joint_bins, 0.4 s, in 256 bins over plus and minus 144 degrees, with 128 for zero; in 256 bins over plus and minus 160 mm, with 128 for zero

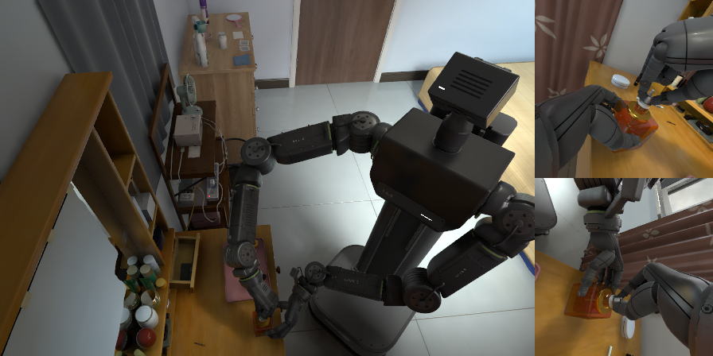R joints 74 45 -98 82 126 -40 -108, 557 -137 851, 43 18 -88, -35 94 2, 2, tips 13 27 104, 14 46 106, 6 38 53, -9 36 47, -18 35 43. L joints 29 -7 -70 63 -49 -64 166, 548 -131 795, 72 -57 -41, -62 -78 -1, 52, tips 13 -10 105, 17 -75 107, 4 -74 106, -10 -75 102, -23 -72 92. Torso joints 728. Base. Camera 771 92 1805, -47 -46 -75, -70 72 0

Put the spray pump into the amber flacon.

128 128 128 128 128 128 128 18 126 116 131 126 140 132 128 128 128 128 128 128 128 128 128 128 128 128 128 128 128 128 117 128 128 128 128 128 128 128 128 128 128 128 128 128 128 128 128 128 128 128
